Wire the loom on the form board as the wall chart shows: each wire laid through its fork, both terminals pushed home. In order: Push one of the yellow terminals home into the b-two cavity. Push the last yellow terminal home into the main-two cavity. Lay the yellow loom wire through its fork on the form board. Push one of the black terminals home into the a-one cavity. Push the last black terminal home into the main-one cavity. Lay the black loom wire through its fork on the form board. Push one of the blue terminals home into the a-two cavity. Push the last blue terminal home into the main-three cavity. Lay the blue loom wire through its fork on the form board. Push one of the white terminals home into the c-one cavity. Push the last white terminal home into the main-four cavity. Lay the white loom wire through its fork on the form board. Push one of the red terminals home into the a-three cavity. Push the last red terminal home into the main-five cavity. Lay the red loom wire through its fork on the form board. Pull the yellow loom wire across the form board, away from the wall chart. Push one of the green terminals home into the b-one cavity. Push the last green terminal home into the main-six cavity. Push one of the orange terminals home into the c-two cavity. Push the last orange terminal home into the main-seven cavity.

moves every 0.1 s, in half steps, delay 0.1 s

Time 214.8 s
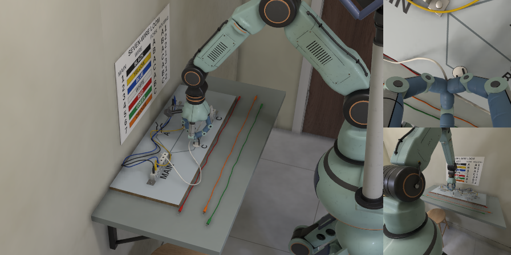C538 R504802621501600500525500597000t500492634i506504634m494504634e559673607

R502500499m506496495
R502500499500502500500
hold
hold
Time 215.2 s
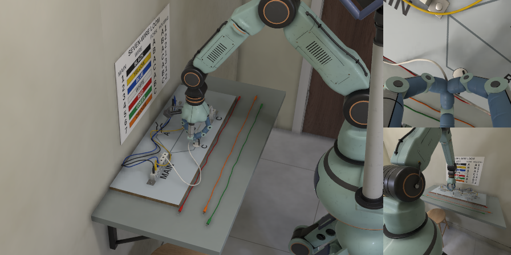C538 R504802621501600500526500597000t500492634i506504634m494504634e559674607

R502516499
R503532501501502502500
R502538503
R501538504500502500500
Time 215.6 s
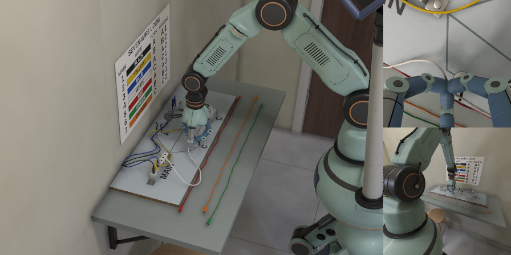C538 R505806621500600500527500596000t500492634i506504634m494504634e557676607

R501536504
R501532504
R501520504
hold
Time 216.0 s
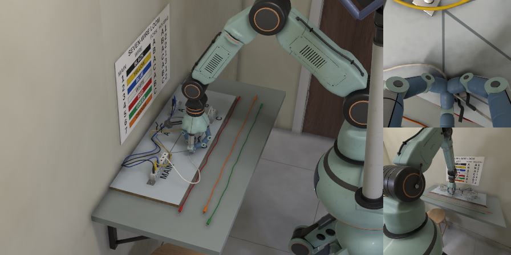C538 R505814622500600500528500596000t500492634i506504634m494504634e554681609

hold
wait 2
R500498500
R499498496500498500500t500502497i496497496m503498497
R494500485500484500500t500496498i502501497m497502498
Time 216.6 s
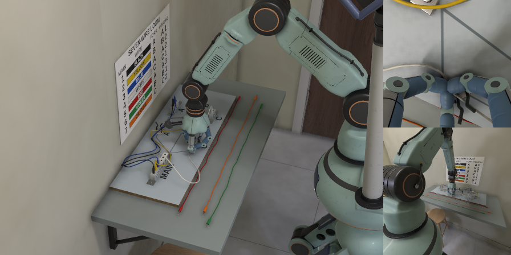C538 R505814622500600500527500596000t500492634i506504634m494504634e553681609

R488504472500470500500t500492498i507503498m493504499
R487506463500458500500i507503499m492504499
R485504457500446500500i507502500m494503500
R484500455498434501500i503501500m497501500
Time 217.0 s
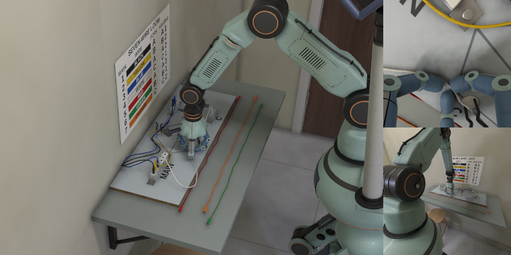C538 R502815616500600500502500600013t500485632i512507632m487507632e552682606

R481500455498424501500t500499501m500500501
R480500453500424500500t500499501i499500500
R481500452500432500500
R483502451498452501500
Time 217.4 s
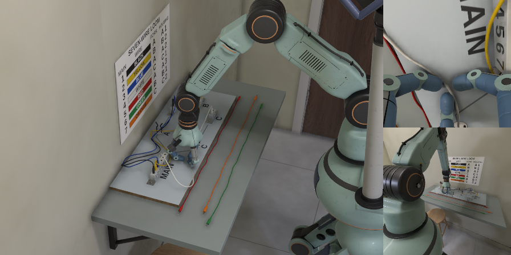C538 R498814605500600500448500586016t500484633i514508632m486508633e550682601

R483502451497476499500
R482500449499490498500
R483500454
R489502471m500500499
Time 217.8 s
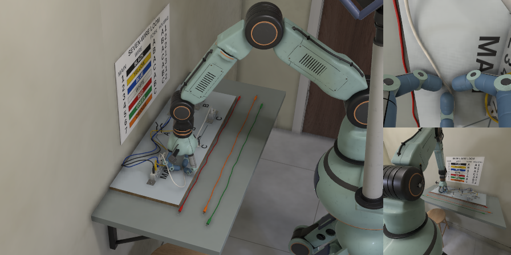C538 R495814594500600500434500575016t500484633i514508632m486508633e548684595

hold
hold
hold
hold
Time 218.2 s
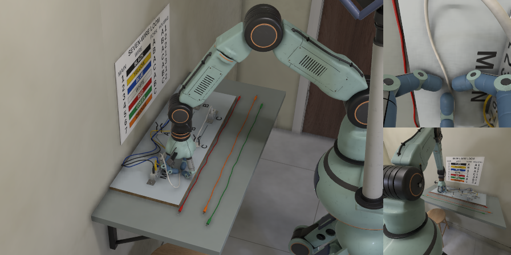C538 R494815592500600500434500575016t500484633i514508632m486508632e548684593

hold
Rt500505500i496498500m504498500
R500504500
Rt500505500i496498500
R501502502t500504500i496498500m504498500
R503500508t500504501i496498501
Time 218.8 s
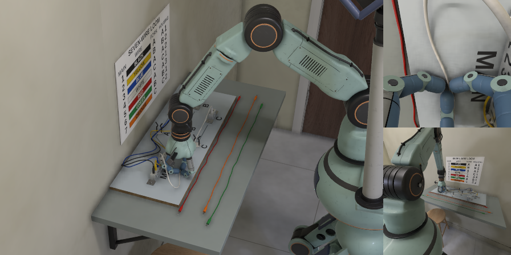C538 R494815592500600500434500575007t500489632i510506632m489506632e548685593

R505498514t500504501i496498501m504498501
R506498520t500505500i496498500m504498500
R506498523t500506500i495497500m505497500
R507500524t500504499m505496499
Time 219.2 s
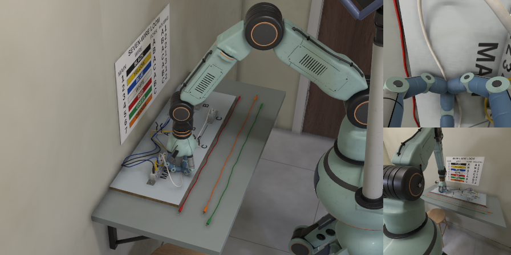C538 R495814595500600500434500575000t500493634i507504634m492505634e548684595

R509502523t500501498i499498498m506496498
Rt500504497i497497497m503498497
R503504505t500507496i494496495m505497495
R501502502t500507496i492496495m505497495
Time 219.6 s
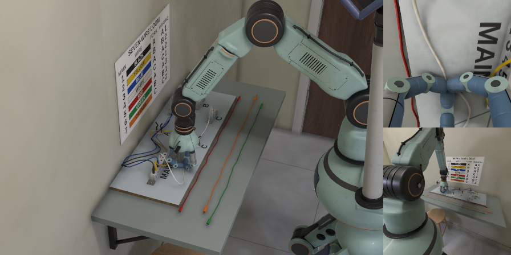C538 R496814599500600500434500575000t500493635i507503634m494503634e549683597

hold
Ri493496495
Rt500502497i497498496m502498497
Rt500494499i503502498m495502498
Rt500488500i508505499m491505499
Rt500488500i508505499m491505500
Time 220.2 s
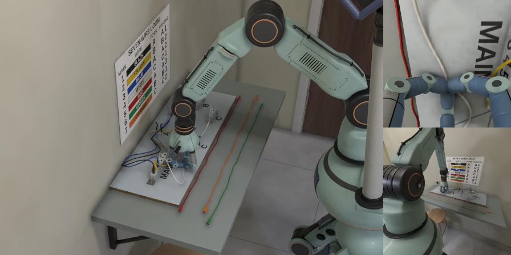C538 R496814599500600500434500575000t500493633i508504633m493504633e549683597

hold
Rt500497499
Rt500500499
R500494500
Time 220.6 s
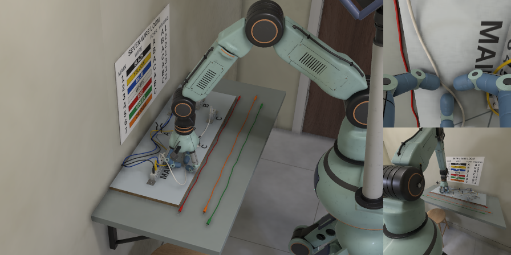C538 R496814599500600500434500575020t500481633i515509632m485509633e549683597

R503460505
R506424513
R510404522500502500500
R518406534500506500500
